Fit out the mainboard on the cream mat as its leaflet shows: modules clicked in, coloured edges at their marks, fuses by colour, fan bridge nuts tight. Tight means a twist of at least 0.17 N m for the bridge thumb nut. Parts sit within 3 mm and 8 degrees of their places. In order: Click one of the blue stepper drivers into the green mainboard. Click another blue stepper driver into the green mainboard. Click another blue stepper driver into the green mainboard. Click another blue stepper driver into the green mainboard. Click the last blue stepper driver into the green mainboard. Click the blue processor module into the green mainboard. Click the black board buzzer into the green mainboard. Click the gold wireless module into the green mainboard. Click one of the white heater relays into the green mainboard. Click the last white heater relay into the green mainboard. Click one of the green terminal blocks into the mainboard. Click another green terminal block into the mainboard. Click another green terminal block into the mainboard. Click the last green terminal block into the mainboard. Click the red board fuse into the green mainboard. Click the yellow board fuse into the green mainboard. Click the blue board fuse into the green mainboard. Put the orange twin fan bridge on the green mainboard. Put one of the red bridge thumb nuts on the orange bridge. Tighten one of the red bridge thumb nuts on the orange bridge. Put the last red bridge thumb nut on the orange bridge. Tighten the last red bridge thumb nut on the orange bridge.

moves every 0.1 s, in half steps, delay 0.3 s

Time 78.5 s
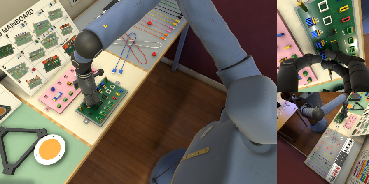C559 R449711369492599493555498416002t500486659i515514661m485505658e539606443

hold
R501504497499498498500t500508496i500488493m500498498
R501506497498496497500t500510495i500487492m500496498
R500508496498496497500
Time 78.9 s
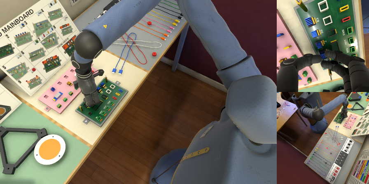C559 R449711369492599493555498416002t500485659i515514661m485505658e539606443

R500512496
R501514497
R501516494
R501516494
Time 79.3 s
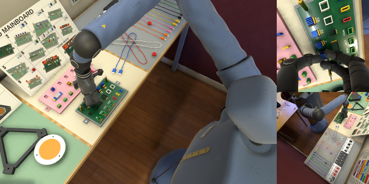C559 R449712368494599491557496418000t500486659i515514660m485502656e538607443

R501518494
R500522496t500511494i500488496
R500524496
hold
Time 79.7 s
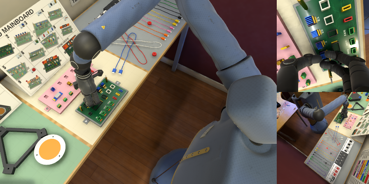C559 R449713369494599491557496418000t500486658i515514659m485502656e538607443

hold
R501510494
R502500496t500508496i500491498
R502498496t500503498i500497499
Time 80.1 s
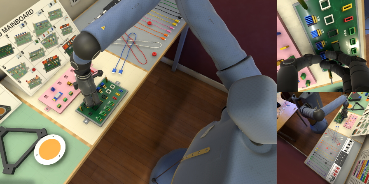C559 R449714369494599491557496418000t500486657i515515658m485502656e537608443

Rt500499499i500501499m500501500
Rt500498499i500502499m500502500
Rt500496500i500504500m500504500
Rt500496500i500505500m500505500
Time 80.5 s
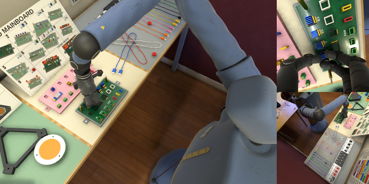C559 R449713368495599491557496418000t500486658i515514659m485502656e537608443

Rt500495500i500504501m500513502
Rt500498501i500501502m500512504
Rm500510503
Rm500505502
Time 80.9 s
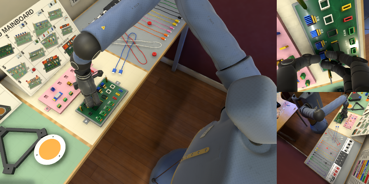C559 R449714368494599491557496418007t500482658i515518658m485505656e537608443

R501496497
R501486497
R497474499
R484462505498500501500e507484493
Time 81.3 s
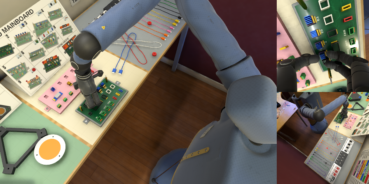C559 R449714368494599491557496418016t500480659i515519660m485517659e538608443

R464456511497500502500e504484491
R436460521494502501500e490496487
R412470529492502503500t500501500e474508485
R398482533490502504500i500499500e466518483
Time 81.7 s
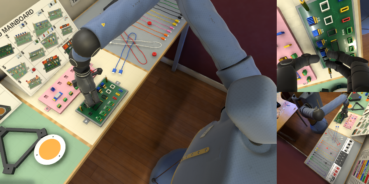C559 R447709369494599490557496418016t500480659i515519660m485518660e539605443

R396490534489502505500e461524482
R396500534489502505500e457530480
R398506533492500505500
R409518528493502507500
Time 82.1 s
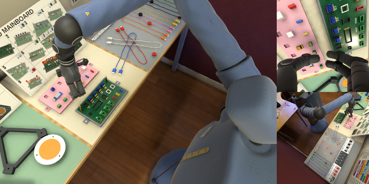C559 R430703375492599485556491418016t500480659i515519660m485518660e534605439

R425526523494502506500
R453528515
R479524504499500503500
R496512500
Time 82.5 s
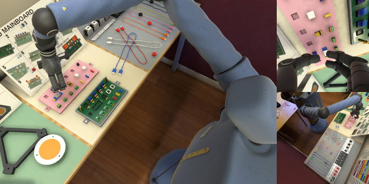C559 R409704382490597477556486418015t500481659i515518660m485518660e525611434

hold
hold
hold
R500506496500502500500
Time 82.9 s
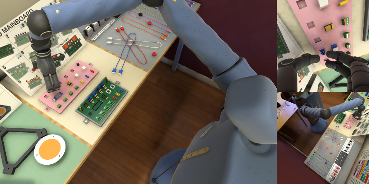C559 R403709385489596475556486418015t500481659i515518660m485518660e521616432

R499514494
R497518492
R497518492
R499514494501502502500
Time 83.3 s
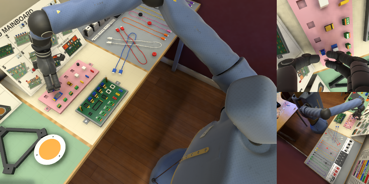C559 R403710384488596476555486418015t500481659i515518660m485518660e521616433

R500510496
R500504496
R500502496t500504500i500496500m500496500
Rt500505500
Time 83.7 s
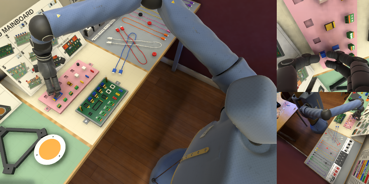C559 R402714383488596476555486417015t500481659i515518660m485518660e520619433

Ri500495500m500496500
Rt500504500i500495500m500496500
Rt500499500i500501500m500496500
Ri500501500m500496501
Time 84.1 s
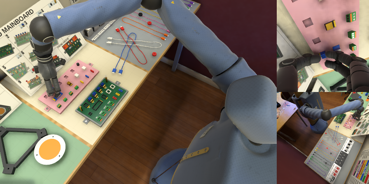C559 R402715383487596476554486417009t500484659i515515660m485516660e520620434

Rm500496500
Ri500499500m500499500
Rt500503499i500498499m500500499
Rt500505498i500496498m500498498
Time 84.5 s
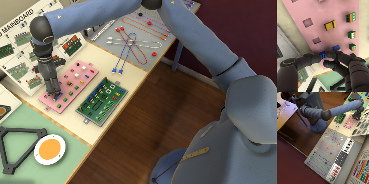C559 R402715383487596476554486417006t500484659i515515660m485511660e520620434

Rt500506497i500495498m500497498
hold
Rt500506497i500494497m500498499
R501504497i500493497
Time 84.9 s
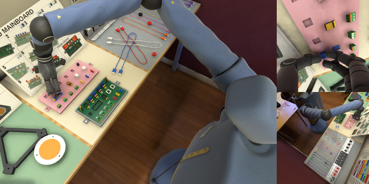C559 R402715383488596476554486417004t500486658i515515660m485509659e520620434

R501506497m500499500
R502492499m500499500
R503474498500496500500
R508452495500484500500e503468482
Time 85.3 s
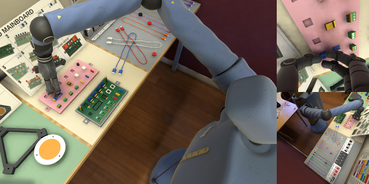C559 R402715383487596476554486417002t500486658i515515660m485507658e520620434

R515440490500468500500
R528442485502444499500
R538454481502422499500
R543464478502408499500
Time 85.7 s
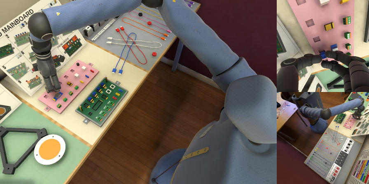C559 R403709383489596475561486422001t500486658i515515661m485506658e520616432

R546472479502404499500e488428413
R546480476502404499500e488426401
R548484475502404499500
R548488475502402499500
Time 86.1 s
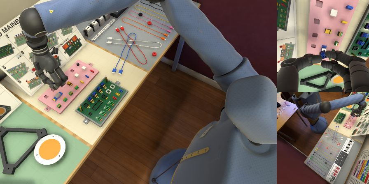C559 R411700379504596474594487468001t500486658i515515661m485506658e520604422

R549492476502402499500
R549494476502404499500
R549498476502404499500
R548500475502404499500
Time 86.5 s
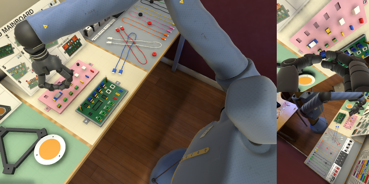C559 R422697375519597483592488537001t500486658i515515661m485506658e520587402

R548504475502404499500
R549506476500404500500e530454427
R551510475500406500500e528470473
R549516476500408500500e521486518
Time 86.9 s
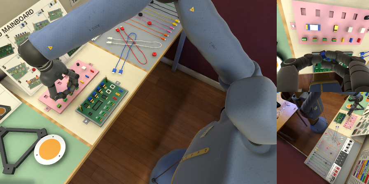C559 R432697370525597501546487588001t500486658i515515661m485506658e523574380

R548524479500410500500e518492533
R542530481502422499500e518490517
R534536483503440501500e513490501
R519534488500466500500i500492496m500499500e500498500
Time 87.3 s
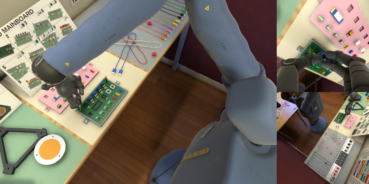C559 R442700366518597517479487597001t500486658i515515661m485506658e530566373

R507526496500486500500e490508504
R499514498e490510506
R501504497e493506504
Re497504502
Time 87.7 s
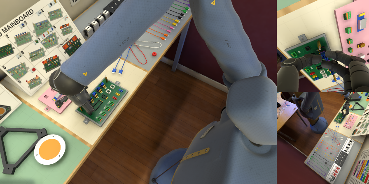C559 R448708363511597523445486582001t500486658i515515661m485505658e533564374

hold
hold
hold
hold
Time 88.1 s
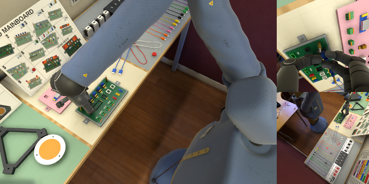C559 R448709363510597523444486582001t500486658i515515661m485505658e532565375

R500498500
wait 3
R501500497499498498500
R498502497
R498504497
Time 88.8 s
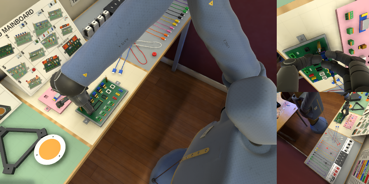C559 R448709364510597523445486582001t500486658i515515661m485505658e532565375

R498504497
R501502497
R502502499
hold
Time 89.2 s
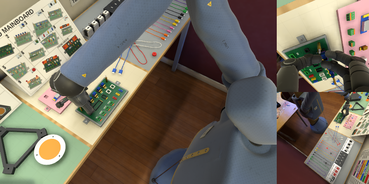C559 R447710363511597523444487582001t500486658i515515661m485505658e531566375

R500502500
hold
hold
R501504502492492498500t500506498i500491496m500499500
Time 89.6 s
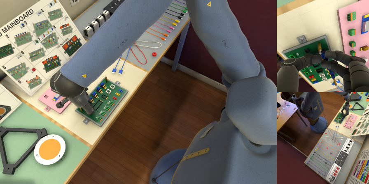C559 R447711363511597523444487582001t500486658i515515660m485505658e531566375

R502506503485486498500t500508496i500489495m500498499
R502508503
R502512503m500498499
R501516502
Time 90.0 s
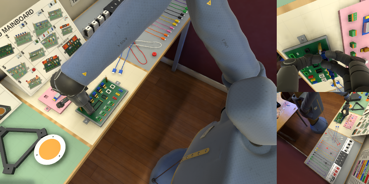C559 R447711363511597519441491580001t500486658i515515660m485504658e531566377

R501518502
R501518502t500509496i500490496
hold
hold
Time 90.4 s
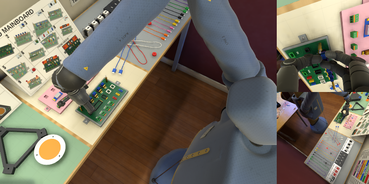C559 R447712363510598517439493579000t500486658i515515660m485503657e532567381

R503508501
R502500499t500507497i500492497
Rt500502499i500497499
R502500499500500500500t500499500i500501500m500501500
Rt500497500i500502500m500502500
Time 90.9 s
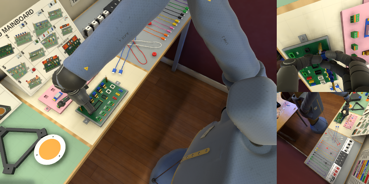C559 R447712363510598516439493579000t500487657i515515660m485502657e532567382

Rt500496500i500504500m500504500
Rt500495500i500505500m500505500
Ri500502499
Rt500496500i500499499
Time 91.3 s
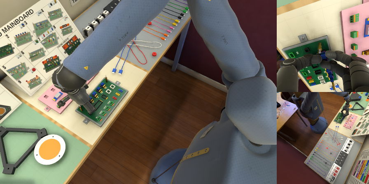C559 R447712364510598516439493579001t500486657i515516660m485503657e532567382

Ri500498500
hold
Rt500500501
R501492497t500502500
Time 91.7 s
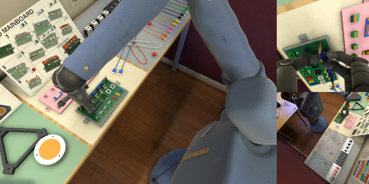C559 R448712364510598516439493579010t500481657i515519660m485508657e532567382

R501484497
R502476499t500501500m500507501
R502474499t500500501m500508502
R501482497m500508503
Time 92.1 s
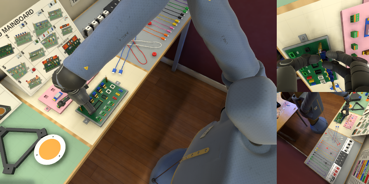C559 R448711364510598516439493579010t500481657i515518660m485508657e532567382

R499492498t500500501
hold
hold
R492494503490500504500
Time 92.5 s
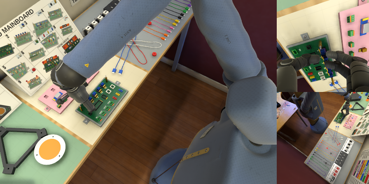C559 R448707363510598516439493579013t500481658i515518660m485516659e534565381

R485492507482500509500
R481496512477500512500
R483504511477498512500
R489510505484498508500
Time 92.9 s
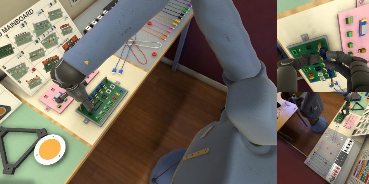C559 R446707364509599512439496579014t500481658i515518660m485517660e535565383

R496510500
R501508494
R502504496
R502506496t500499501
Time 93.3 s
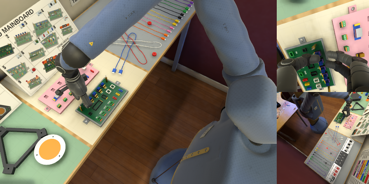C559 R443709366502600499438502579014t500481658i515518660m485517660e539569400

R501510497
R501514497
R502516496t500497503
R502518496t500496504
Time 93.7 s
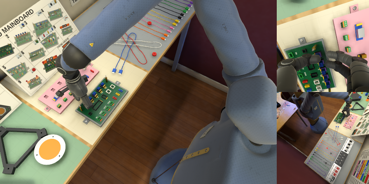C559 R443710366502600499438502579012t500482656i515518660m485517660e538570401

R503520498t500495506
R502520499t500494507
Rt500493508
Rt500492509
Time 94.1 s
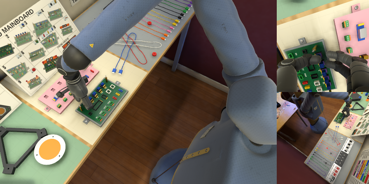C559 R444711365502600498438502579011t500484654i515518660m485517660e538570401

Rt500491510
Rt500490511
R502520499t500489511
R502520496t500489510
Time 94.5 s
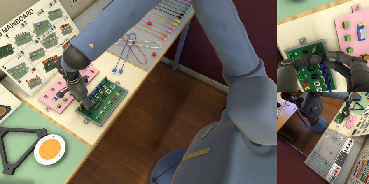C559 R444711365502600498438503579011t500484654i515518660m485517660e537571401

R504522495t500489511
R504524495t500488511
hold
Rt500486512
